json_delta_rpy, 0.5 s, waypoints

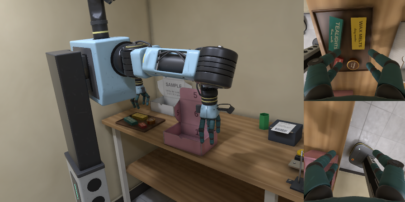R 332 -286 967, 0 0 -100, -87 -50 0, 84, tips 19 -50 131, 19 50 131, -19 50 131, -19 -50 131. L 397 401 912, 0 -1 -100, 98 21 -1, 61, tips 19 39 131, 19 -38 131, -19 -38 131, -19 38 131. Base. Camera -290 -918 1410, 48 82 -31, 84 -53 -10

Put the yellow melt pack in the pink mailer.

{"right": {"position": {"x": 0.1, "y": 0.2, "z": 0.0}, "rotation": {"roll": 0.0, "pitch": -0.1, "yaw": 0.0}, "index": {"index_x": 0.0, "index_y": 0.4, "index_z": 0.0}, "middle": {"middle_x": 0.0, "middle_y": -0.2, "middle_z": 0.0}, "ring": {"ring_x": 0.0, "ring_y": -0.4, "ring_z": -0.1}}, "left": {"position": {"x": 4.7, "y": 46.9, "z": -10.9}, "rotation": {"roll": 0.6, "pitch": -0.2, "yaw": 1.6}, "thumb": {"thumb_x": 0.0, "thumb_y": 0.2, "thumb_z": 0.0}, "index": {"index_x": 0.0, "index_y": -0.4, "index_z": 0.0}, "middle": {"middle_x": 0.0, "middle_y": -1.0, "middle_z": 0.0}, "ring": {"ring_x": 0.0, "ring_y": 1.0, "ring_z": 0.0}}, "base": {"forward": -0.2, "left": 0.0, "turn_left": 0.0}}
